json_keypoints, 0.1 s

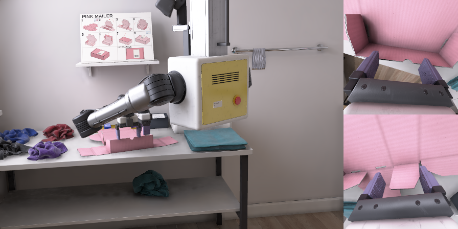R 603 -91 53, 0 0 -100, 95 -32 0, 80. L 489 88 81, 0 0 -100, -33 -94 0, 93. Base. Camera -1128 1145 591, 75 -63 -21, -64 -76 -3
{"right": {"points": [603.1, -90.8, 172.8, 555.5, -74.6, 52.9, 650.3, -107.1, 52.8]}, "left": {"points": [488.6, 88.2, 201.1, 469.8, 35.0, 80.9, 507.8, 141.7, 81.2]}, "base": [0.0, 0.0, 0.000]}

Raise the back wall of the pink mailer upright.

{"right": {"points": [590.4, -86.1, 187.6, 540.9, -69.2, 68.7, 635.0, -101.4, 66.6]}, "left": {"points": [487.8, 85.7, 188.1, 470.4, 34.3, 66.9, 507.5, 141.7, 69.3]}, "base": [-0.1, 0.0, 0.000]}
